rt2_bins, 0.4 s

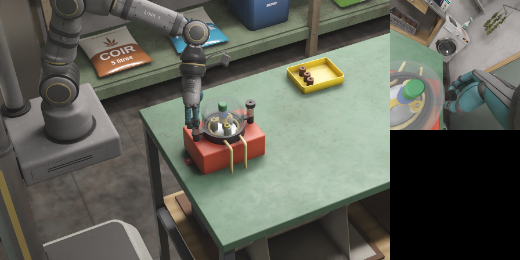R 325 -288 134, 0 0 -100, -60 -80 0, 20, tips 11 22 104, 21 54 106, 6 55 105. Base. Camera -145 -1448 1173, 28 70 -65, 91 -41 -5

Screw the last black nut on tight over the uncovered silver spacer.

0 128 128 128 128 128 128 171 128 125 128 128 131 128 128 131 128 128 128 128
